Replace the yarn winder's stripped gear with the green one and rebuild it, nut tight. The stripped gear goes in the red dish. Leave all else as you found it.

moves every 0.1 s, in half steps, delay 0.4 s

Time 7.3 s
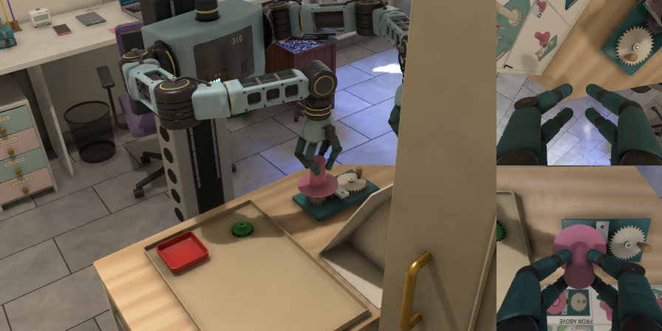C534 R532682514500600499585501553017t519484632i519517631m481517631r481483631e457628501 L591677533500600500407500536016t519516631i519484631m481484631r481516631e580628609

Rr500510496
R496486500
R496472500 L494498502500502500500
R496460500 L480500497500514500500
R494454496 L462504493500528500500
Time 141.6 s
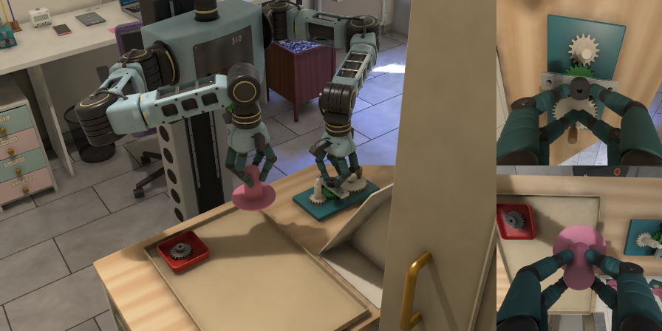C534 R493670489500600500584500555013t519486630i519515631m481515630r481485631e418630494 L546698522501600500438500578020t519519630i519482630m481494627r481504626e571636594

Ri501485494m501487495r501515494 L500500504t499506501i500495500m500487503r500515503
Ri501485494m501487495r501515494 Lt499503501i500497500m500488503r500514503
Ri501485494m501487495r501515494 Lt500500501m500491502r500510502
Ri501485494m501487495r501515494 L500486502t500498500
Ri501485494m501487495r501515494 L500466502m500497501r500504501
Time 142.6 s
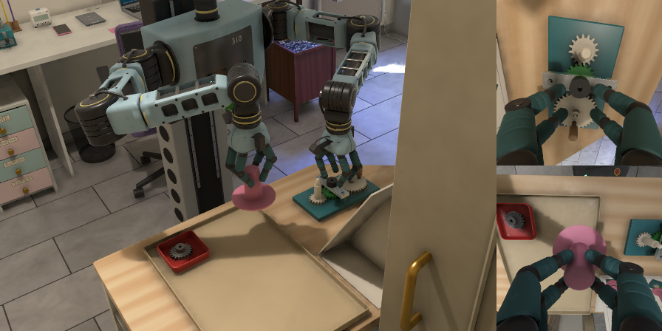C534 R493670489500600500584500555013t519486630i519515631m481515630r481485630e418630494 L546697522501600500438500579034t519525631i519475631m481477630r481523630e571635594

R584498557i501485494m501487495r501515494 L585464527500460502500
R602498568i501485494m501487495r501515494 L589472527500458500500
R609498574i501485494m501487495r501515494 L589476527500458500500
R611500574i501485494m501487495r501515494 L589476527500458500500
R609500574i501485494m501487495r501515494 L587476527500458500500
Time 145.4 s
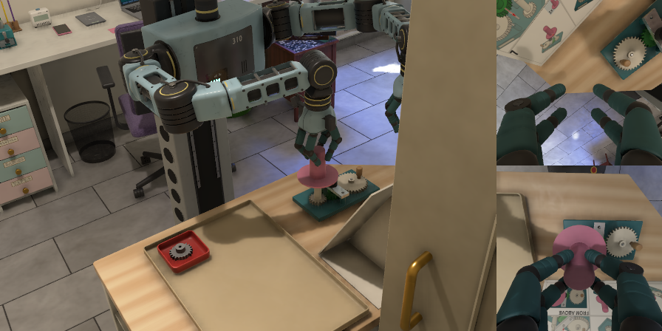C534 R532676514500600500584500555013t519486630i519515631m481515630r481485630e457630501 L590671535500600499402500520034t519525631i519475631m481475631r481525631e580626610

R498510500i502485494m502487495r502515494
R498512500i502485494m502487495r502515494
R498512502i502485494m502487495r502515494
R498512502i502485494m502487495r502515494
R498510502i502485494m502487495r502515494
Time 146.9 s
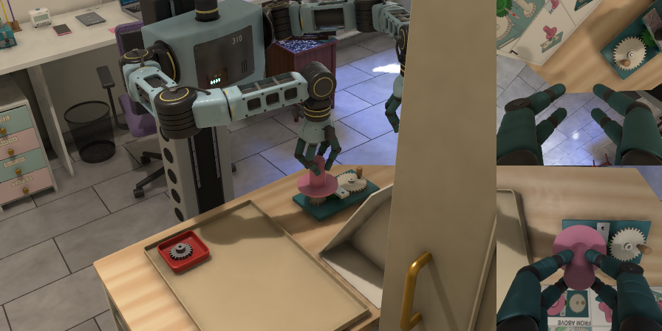C534 R532682514500600500584500555013t519486630i519515631m481515630r481485630e456633501 L590671535500600499402500520034t519525631i519475631m481475631r481525631e580626611

Ri502485494m502487495r502515494
Ri502485494m502487495r502515494
Ri502485494m502487495r502515494
Rt499505498i501491497m501492497r501509496
Rt500501500i500498500m500499500r500502500
Rt500498500i500502500m500502500r500498500
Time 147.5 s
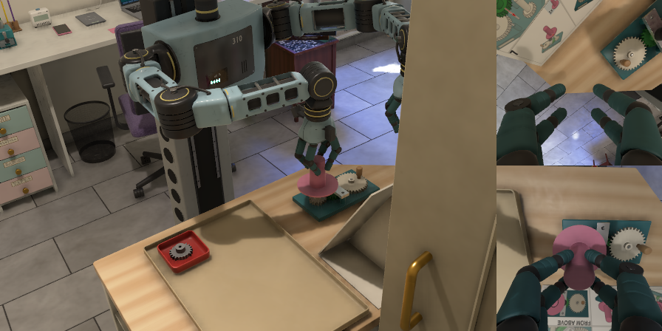C534 R532682513500600500584500555013t519486630i519515631m481515630r481485630e456633501 L590671535500600499402500520034t519525631i519475631m481475631r481525631e580626610

Rt500496500i500504500m500504500r500496500
Rt500492500i500508500m500508500r500492500
Rt500487500i500513500m500513500r500487500
Rm500512500
Rt500494500i500506499m500506500r500494500
Rt500499500m500501500
hold
R496492502
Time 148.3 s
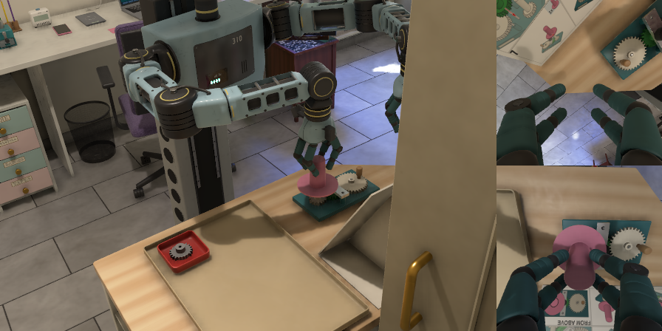C534 R532682513500600500584500555029t519477631i519523631m481523631r481478631e456633501 L590671535500600499402500520034t519525631i519475631m481475631r481525631e580626610

R496470502
R496442502
R494412500
R478404497498498502500e494450504
R440418492498490502500e454448488
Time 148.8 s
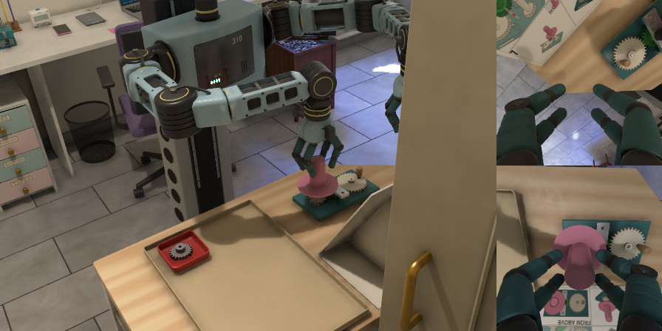C534 R532682513500600500584500555040t519472631i519528630m481528631r481471631e456633501 L590671535500600499402500520034t519525631i519475631m481475631r481525631e580626610

R404444487500482502500e417466473
R378472484502476500500e393490466
R371488481502474500500e385506470
R377498482500474502500e387514478
R390500484500478504500e402510489
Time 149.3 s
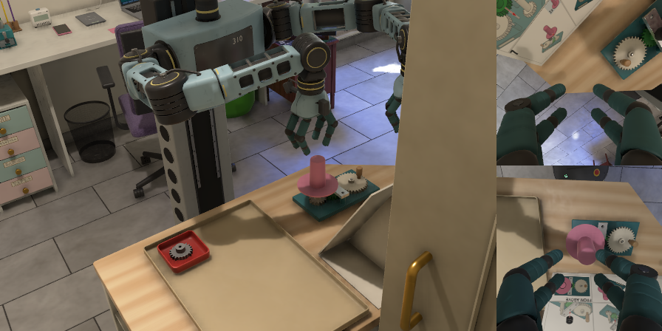C534 R526664513500600499582501558040t519472631i519528630m481528631r481471631e454624501 L590671535500600499402500520034t519525631i519475631m481475631r481525631e580626610

R414500489500482504500
R438500494502488502500
R466500497502492502500
hold
hold
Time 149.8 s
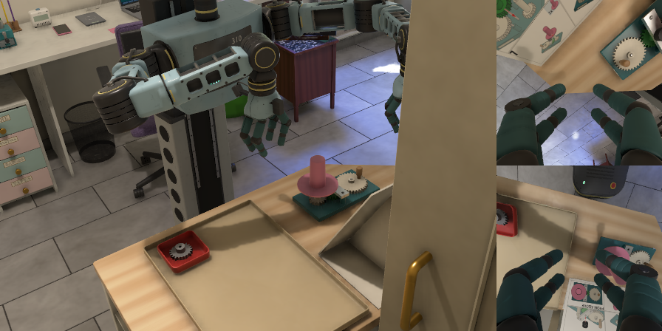C534 R500662508501600499570500572040t519472631i519528630m481528631r481471631e429624495 L590671534500600500402500520034t519525631i519475631m481475631r481525631e580626610

hold
hold
hold
R498500502
hold
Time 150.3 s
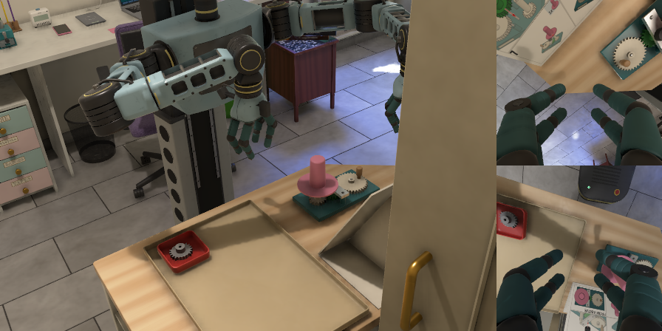C534 R495662508500600500566500575040t519472631i519528630m481528631r481471631e421625495 L590671534500600500402500520034t519525631i519475631m481475631r481525631e580626610

hold
hold
hold
hold
hold
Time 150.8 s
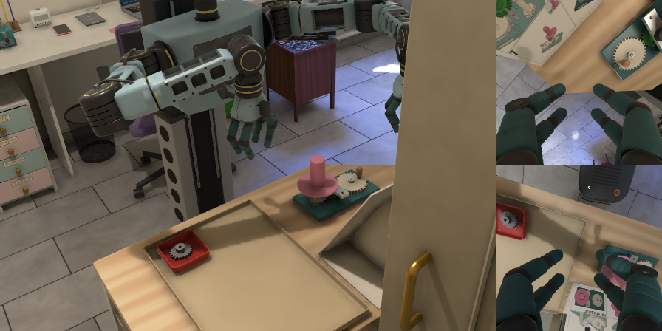C534 R495662508500600500566500575040t519472631i519528630m481528631r481471631e422625495 L590671534500600500402500520034t519525631i519475631m481475631r481525631e580626610

hold
hold
hold
hold
hold
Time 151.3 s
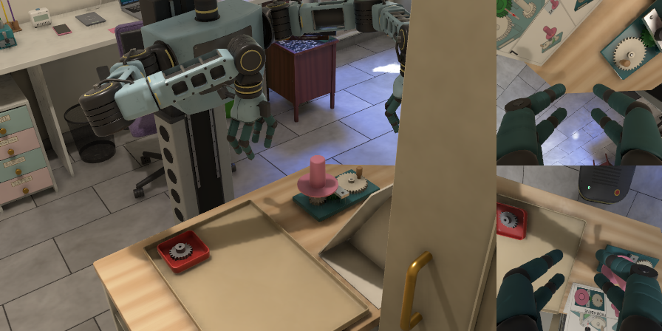C534 R495662508500600500566500575040t519472631i519528630m481528631r481471631e422625495 L590671534500600500402500520034t519525631i519475631m481475631r481525631e580626610

done
